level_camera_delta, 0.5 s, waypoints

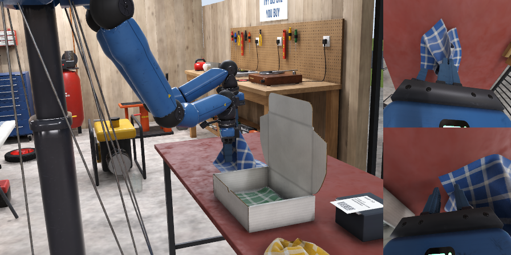R 117 463 1486, 1 100 1, -1 -1 100, 35. L 159 360 1625, 8 100 3, 96 -9 26, 2. Base. Camera 527, -1 22 97, 100 5 0

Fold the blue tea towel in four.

R487553504499477501500 L500500500500500500498 B500500500
